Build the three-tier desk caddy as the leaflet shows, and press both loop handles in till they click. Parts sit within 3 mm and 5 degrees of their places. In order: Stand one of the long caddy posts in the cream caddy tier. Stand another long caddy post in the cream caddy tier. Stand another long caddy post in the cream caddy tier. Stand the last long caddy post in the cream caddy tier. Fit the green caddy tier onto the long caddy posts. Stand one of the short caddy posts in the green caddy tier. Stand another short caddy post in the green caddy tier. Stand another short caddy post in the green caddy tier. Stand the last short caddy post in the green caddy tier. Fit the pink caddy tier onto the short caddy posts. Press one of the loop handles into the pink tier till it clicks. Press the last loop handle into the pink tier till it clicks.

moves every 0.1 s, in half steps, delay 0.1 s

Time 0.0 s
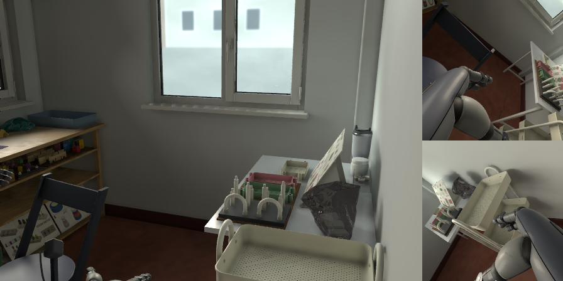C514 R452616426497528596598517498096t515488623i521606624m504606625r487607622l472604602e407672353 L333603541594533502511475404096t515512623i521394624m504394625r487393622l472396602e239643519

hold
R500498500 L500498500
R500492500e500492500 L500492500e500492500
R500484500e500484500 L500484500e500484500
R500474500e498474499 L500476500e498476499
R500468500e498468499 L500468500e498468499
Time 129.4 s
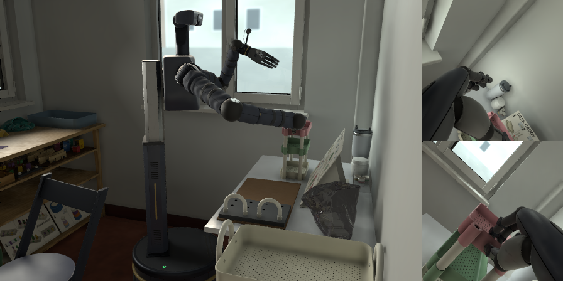C514 R602607714518580558513440579000t518544621i521559623m504558622r490540566l479539560e521568642 L582525802548533418421475444096t515512623i521394624m504394625r487393622l472396602e517566873

Rt500499500i500501500m500501500
R500496500t500498500i500502500m499502500
Rt500497500i500503500m500503500
R500492500t500495500i500504500m500505500
R498476499t498485502i501509501m501509502
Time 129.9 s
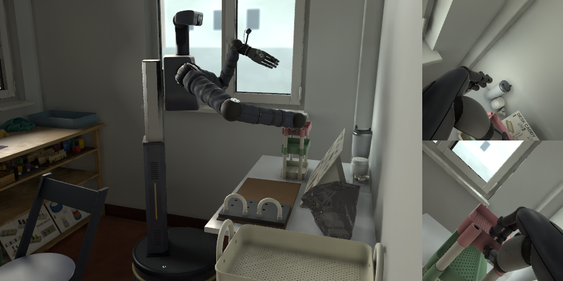C514 R602607714518580558513440579005t518541622i521562624m503560622r490540566l479539560e521568642 L582525802548533418421475444096t515512623i521394624m504394625r487393622l472396602e517566873

R498458499i502507501m502507502
R497436495500504500500t498489502i502503501m502504502
R494424486500512500500
R485440475499524498500m501501501
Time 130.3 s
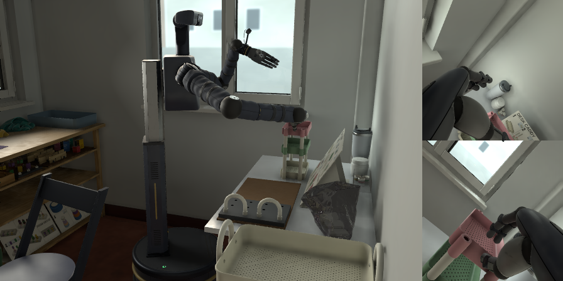C514 R602598713519579558514440579027t516527624i523570625m505568624r490540566l479539560e520564640 L582525802548533418421475444096t515512623i521394624m504394625r487393622l472396602e517566873

R479466465499532498500i500500501
R479486460499538498500t500499501
R481494459497538495500t500499500
R480500461497538495500
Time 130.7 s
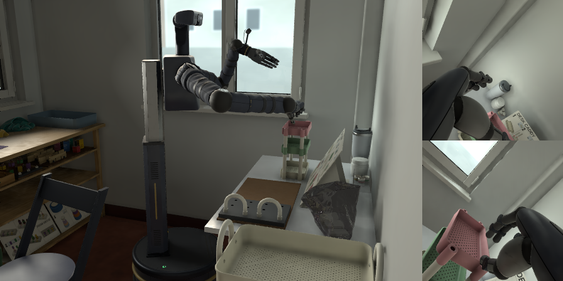C514 R599590706532580551530440575030t515525624i523569626m506569625r490540566l479539560e508556630 L582525802548533418421475444096t515512623i521394624m504394625r487393622l472396602e517566873

R480504463495538494500
R479506465495538494500
R483506468495536494500
R489504476497528495500
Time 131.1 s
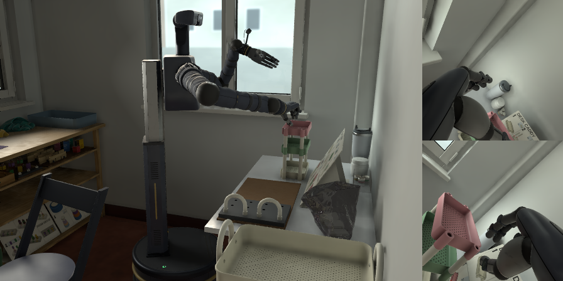C514 R595590697548579537548441565030t515524624i523569626m506569625r490540566l479539560e495548625 L582525802548533418421475444096t515512623i521394624m504394625r487393622l472396602e517566873

R494502484499516498500
R497504489498510499500
R496502493498510499500
R495504490499510498500e488502498 Le500502500
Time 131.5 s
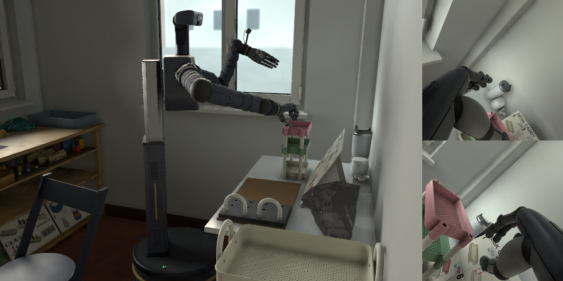C514 R594591693555579528556441558031t515524624i523569626m506569625r490540566l479539560e491545624 L582525802548533418421475444096t515512623i521394624m504394625r487393622l472396602e517566873

R495504490499510498500e488504498
R493506488498512499500e488502498 Le500502500
R494504486496512499500e490490497
R492504485496516499500e498470501
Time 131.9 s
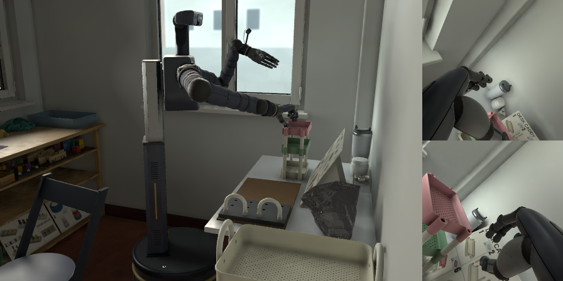C514 R593592691557579522560441554031t515524624i523569626m506569625r490540566l479539560e489545623 L582525802548533418421475444096t515512623i521394624m504394625r487393622l472396602e517566873

R492504485497518497500e506454500 Le500502500
R490504484497520497500
R489508480497524497500
R488508471495532496500
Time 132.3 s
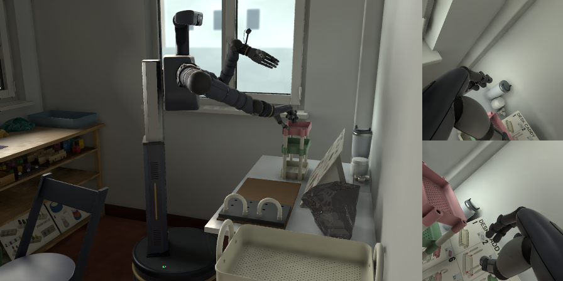C514 R591593687561579512566442548031t515524624i523569626m506569625r490540566l479539560e490537623 L582525802548533418421475444096t515512623i521394624m504394625r487393622l472396602e517566873

R483512466494536498500
R482514463494538498500
R484514462492540498500
R484516462492540498500
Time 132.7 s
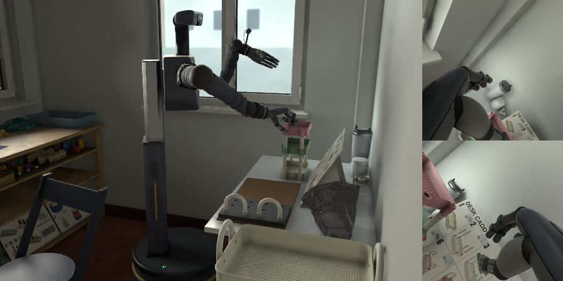C514 R588595679563577494574441532031t515524624i523569626m506569625r490540566l479539560e491533624 L582525802548533418421475444096t515512623i521394624m504394625r487393622l472396602e517566873

R482516461494540500500
R482516461496538501500e466596500
R485516460496538501500e466608509
R484516457496540501500
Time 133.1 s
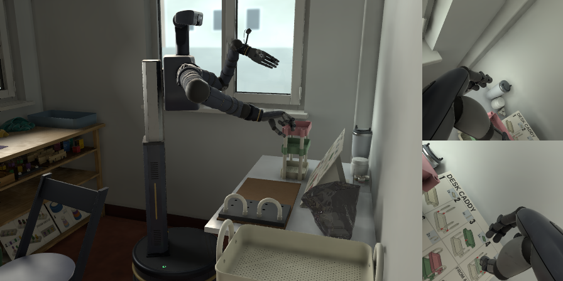C514 R585598670559576473581442512031t515524624i523569626m506569625r490540566l479539560e486549623 L582525802548533418421475444096t515512623i521394624m504394625r487393622l472396602e517566873

R485514460496540501500
R485516460498540501500
R485518458499540502500
R486516456500538500500
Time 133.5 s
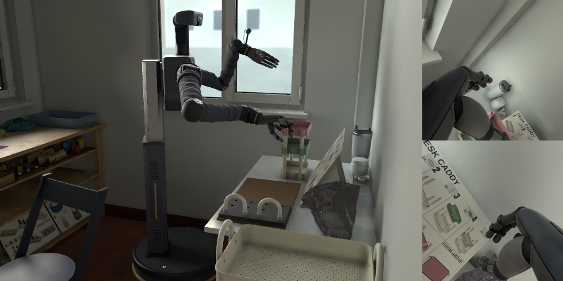C514 R581602661547576455581443489031t515524624i523569626m506569625r490540566l479539560e482567627 L582525802548533418421475444096t515512623i521394624m504394625r487393622l472396602e517566873

R485516454500538500500
R483516451502540501500e504540520
R483516451504540499500e507534519
R483518451505540497500e505532518
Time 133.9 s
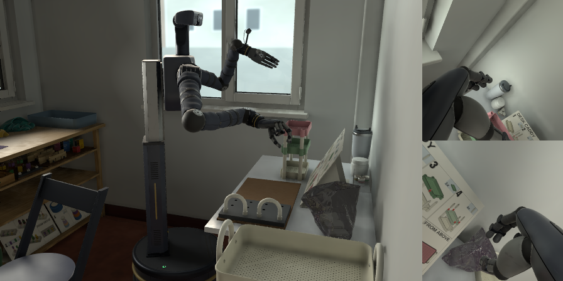C514 R577605650532577444575443465031t515524624i523569626m506569625r490540566l479539560e483577631 L582525802548533418421475444096t515512623i521394624m504394625r487393622l472396602e517566873

R484518449505540497500
R485516447506538495500
R483516447506538493500
R481518446506538493500
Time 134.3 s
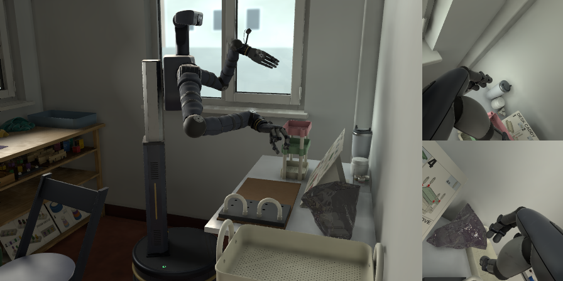C514 R573609639517579441560444443031t515524624i523569626m506569625r490540566l479539560e483584635 L582525802548533418421475444096t515512623i521394624m504394625r487393622l472396602e517566873

R481520444507538492500
R481520444507538492500
R481520446505538491500e505516512
R481520446503536489500
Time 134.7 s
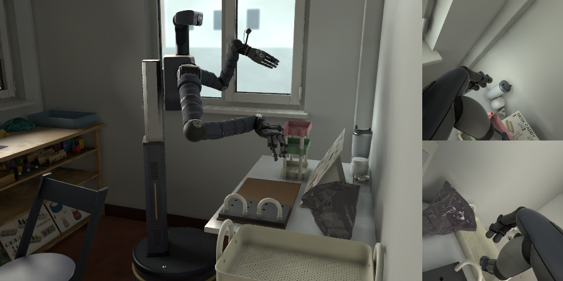C514 R568614627505581442538445426031t515524624i523569626m506569625r490540566l479539560e483589638 L582525802548533418421475444096t515512623i521394624m504394625r487393622l472396602e517566873

R481522444503536489500
R481522444503536489500
R481522446502536488500
R481524446501536490500
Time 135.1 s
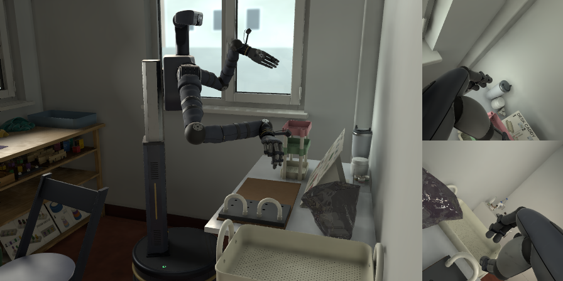C514 R564618615496583445511445417031t515524624i523569626m506569625r490540566l479539560e484592641 L582525802548533418421475444096t515512623i521394624m504394625r487393622l472396602e517566873

R482528449500536492500
R482530449498536491500
R483536451498532493500e525508514
R487548454499526496500
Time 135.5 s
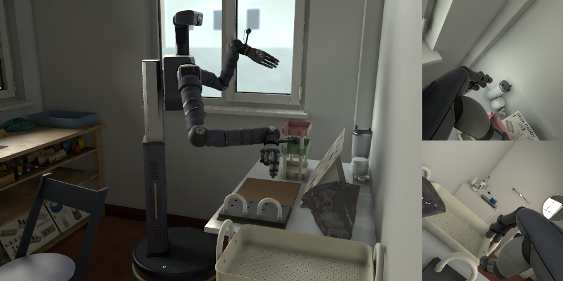C514 R559624604488584447485446418031t515524624i523569626m506569625r490540566l479539560e488596646 L582525802548533418421475444096t515512623i521394624m504394625r487393622l472396602e517566873

R488560463501518498500
R490566476
R494562486
R495552488
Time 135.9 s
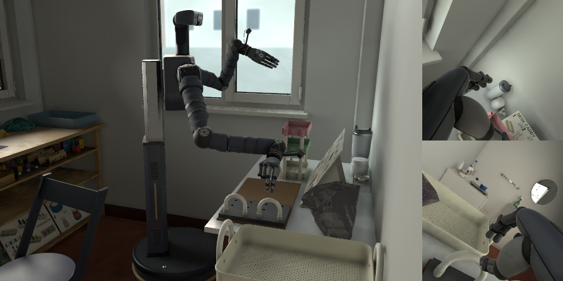C514 R556637596482584449472446421031t515524624i523569626m506569625r490540566l479539560e492599649 L582525802548533418421475444096t515512623i521394624m504394625r487393622l472396602e517566873

R498534493
R499514498
hold
hold
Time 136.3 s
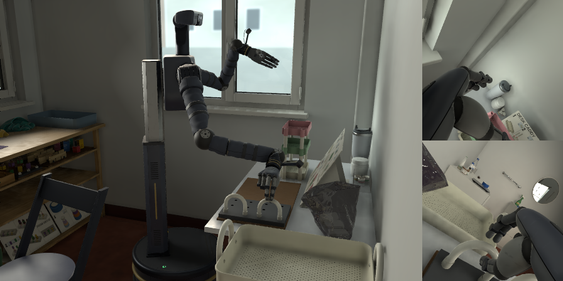C514 R556645594482584449472446421031t515524624i523569626m506569625r490540566l479539560e493600651 L582525802548533418421475444096t515512623i521394624m504394625r487393622l472396602e517566873

R500500500
Rt501513500i499494500m497493501
Rt503522496i498487496m498487495
Rt503523495i498487496m499487495
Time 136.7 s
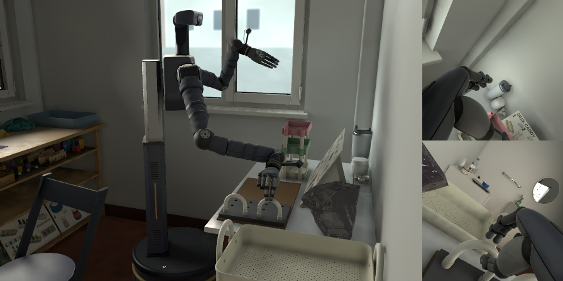C514 R556645594482584449472446421021t516530624i523566626m504566626r490540566l479539560e493600651 L582525802548533418421475444096t515512623i521394624m504394625r487393622l472396602e517566873

Rt504523493i499487496m501487494
Rt503526490i499487495m501488494
Rt503529486m501488493
hold
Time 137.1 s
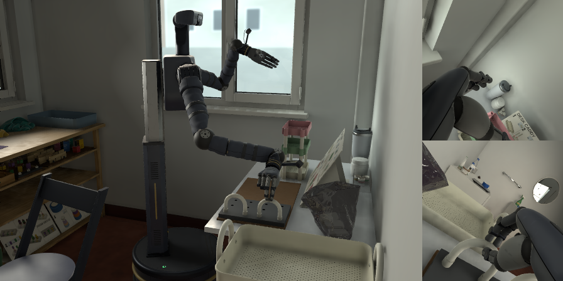C514 R556645594482584449473446420008t517538624i522561624m504560623r490540566l479539560e493600651 L582525802548533418421475444096t515512623i521394624m504394625r487393622l472396602e517566873

hold
Rt503526487i499486494
Rm500487493
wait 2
R500480500
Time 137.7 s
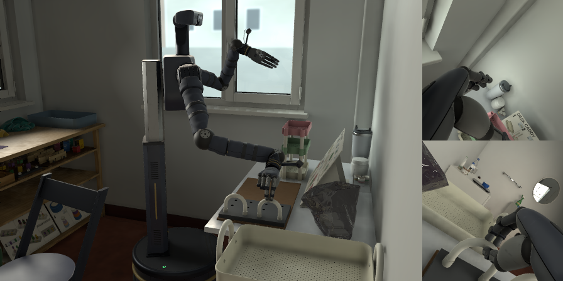C514 R556645594482584449473446420007t517539623i523562624m505561623r490540566l479539560e493600651 L582525802548533418421475444096t515512623i521394624m504394625r487393622l472396602e517566873

R501458504
R506438521500490500500
R512432543500476500500e467482471
R518436560500468500500e463480470
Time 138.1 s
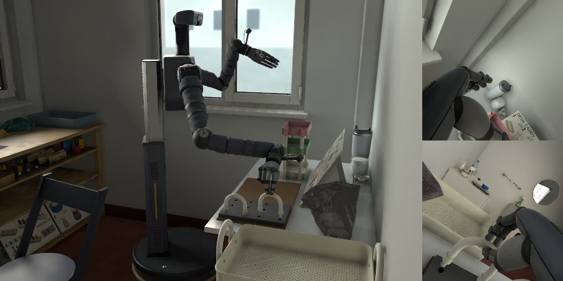C514 R557637596484584449475446420007t518539623i523562624m505560622r490540566l479539560e491599649 L582525802548533418421475444096t515512623i521394624m504394625r487393622l472396602e517566873

R522444567500464500500
R529452569500462500500
R534458569500460500500
R539458566500460500500
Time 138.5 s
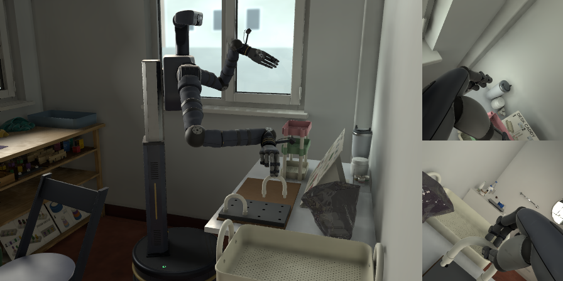C514 R562624610498584446496446416007t519539623i523562624m505560622r490540566l479539560e484595644 L582525802548533418421475444096t515512623i521394624m504394625r487393622l472396602e517566873

R539460564500462500500
R540462562500462500500e503480484
R537462563500460500500
R535462563500460500500
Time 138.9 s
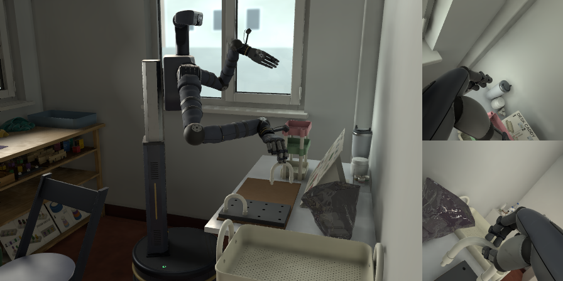C514 R571616624513584447521446419007t519539623i523562624m505560622r490540566l479539560e483592641 L582525802548533418421475444096t515512623i521394624m504394625r487393622l472396602e517566873

R535464565502462501500
R535462565500462500500
R535464565500460500500e508480486
R533464562501460498500e508478486
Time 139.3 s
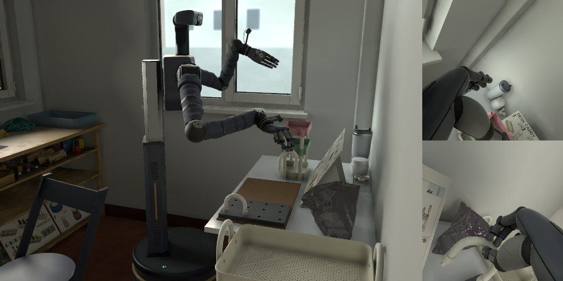C514 R579608638528584453543446428007t519539623i523562624m505560622r490540566l479539560e485589639 L582525802548533418421475444096t515512623i521394624m504394625r487393622l472396602e517566873

R533462562502462499500e512478487
R533462564502462501500
R530464566500460500500
R530464566500460500500
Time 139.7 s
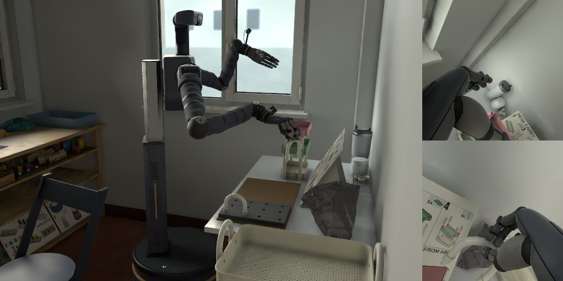C514 R587600652540584463562446443007t519539623i523562624m505560622r490540566l479539560e488585636 L582525802548533418421475444096t515512623i521394624m504394625r487393622l472396602e517566873

R530462566501460498500
R529462565502460499500
R527464564502460501500
R527462564500462500500e524476490
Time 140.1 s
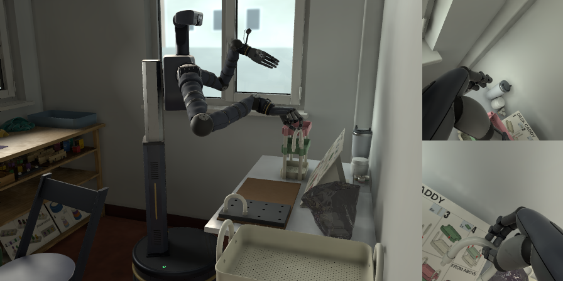C514 R594592667549584477576446464007t519539623i523562624m505560622r490540566l479539560e491581635 L582525802548533418421475444096t515512623i521394624m504394625r487393622l472396602e517566873

R526462566501462498500
R524462568502460499500
R524464568502460501500
R522464565500460500500
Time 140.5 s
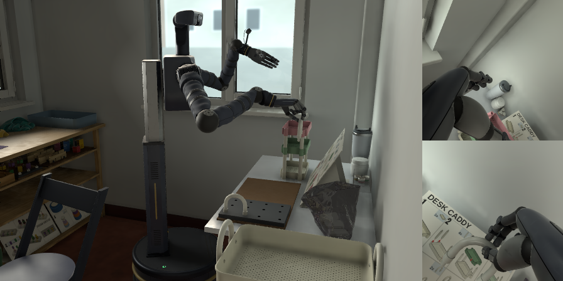C514 R600584682554584492583446487007t519539623i523562624m505560622r490540566l479539560e497577634 L582525802548533418421475444096t515512623i521394624m504394625r487393622l472396602e517566873

R522462567500460500500
R521462569502462501500
R521462569502462501500
R519464568501460498500
